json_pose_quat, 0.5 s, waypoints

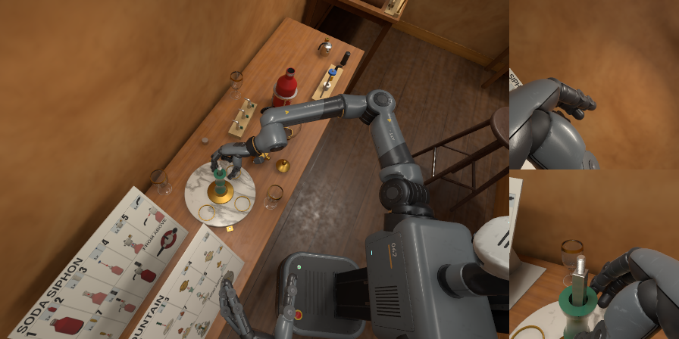R 599 -306 172, 24 46 -85, 92 -38 5, 41, tips 17 18 124, 26 75 125, 6 74 125, -13 41 64. L 477 54 496, 20 -98 7, -98 -20 -2, 96, tips 17 13 122, 29 -106 123, 6 -107 125, -18 -107 121. Base. Camera 537 85 1012, -5 -44 -90, -99 -10 10
{"right": {"position": [0.599, -0.306, 0.172], "rotation": [0.128, -0.797, -0.540, -0.238], "gripper": 0.041, "thumb": [0.017, 0.018, 0.124], "index": [0.026, 0.075, 0.125], "middle": [0.006, 0.074, 0.125], "ring": [-0.013, 0.041, 0.064]}, "left": {"position": [0.477, 0.054, 0.496], "rotation": [0.458, 0.525, -0.437, 0.569], "gripper": 0.096, "thumb": [0.017, 0.013, 0.122], "index": [0.029, -0.106, 0.123], "middle": [0.006, -0.107, 0.125], "ring": [-0.018, -0.107, 0.121]}, "base": [0.000, 0.000, 0.000]}

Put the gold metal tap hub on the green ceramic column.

{"right": {"position": [0.585, -0.333, 0.223], "rotation": [0.128, -0.797, -0.541, -0.239], "gripper": 0.040, "middle": [0.006, 0.074, 0.124], "ring": [-0.013, 0.041, 0.066]}, "left": {"position": [0.476, 0.054, 0.496]}}
